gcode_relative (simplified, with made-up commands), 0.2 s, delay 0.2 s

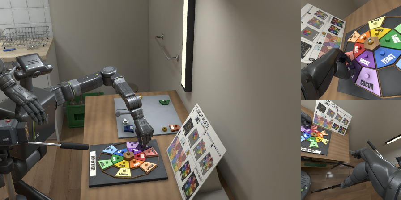R 266 -274 394, -1 1 -100, 100 0 -1, 96, tips 15 -12 123, 21 106 124, 4 106 125, -13 107 122, -28 104 102. L 565 167 43, 0 0 -100, -76 65 0, 7, tips 16 -31 125, 16 -61 125, 7 -45 66, -10 -41 59, -22 -41 53. Base. Camera 1021 -1233 997, -25 87 -43, 96 28 -1

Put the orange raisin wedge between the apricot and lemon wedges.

T2 G91 G1 X2.1 Y4.0 Z12.7 A0.0 B0.0 C0.0 S13.2
T2 M100 (thumb) -1.5 5.2 -0.1
T2 M100 (index) -0.7 -4.9 0.0
T2 M100 (middle) 0.0 1.1 4.6
T2 M100 (little) 0.9 2.0 3.5
